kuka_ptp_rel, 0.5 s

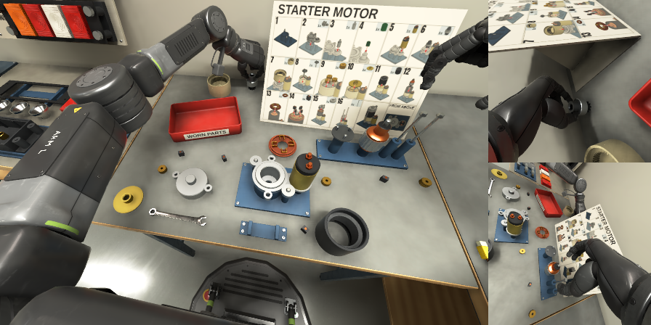R joints 113 67 -73 102 113 -82 -15, 460 -271 1064, 0 0 -100, 56 83 0, 62, tips 15 8 124, 23 85 125, 6 86 125, -10 40 66, -21 39 59. L joints 94 16 -80 38 107 -53 -77, 749 103 872, 44 5 -90, -15 99 -2, 10, tips 15 -29 124, 15 -63 125, 7 -44 69, -10 -41 61, -21 -40 55. Torso joints 197. Base. Camera 140 12 1268, 53 12 -84, 17 -98 -3

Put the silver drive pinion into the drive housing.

R: PTP_REL {A1 0.04, A2 0.04, A3 0.02, A4 0.12, A5 0.00, A6 0.00, A7 0.09}
L: PTP_REL {A1 1.35, A2 3.20, A3 -1.31, A4 6.34, A5 -2.05, A6 0.85, A7 6.34}
L: GRIP(0.0)
L: SET_middle({middle_x 0.2, middle_y -0.1, middle_z -4.1})
L: SET_ring({ring_x 0.1, ring_y -1.0, ring_z -2.5})
L: SET_little({little_x -1.0, little_y -0.9, little_z -3.5})
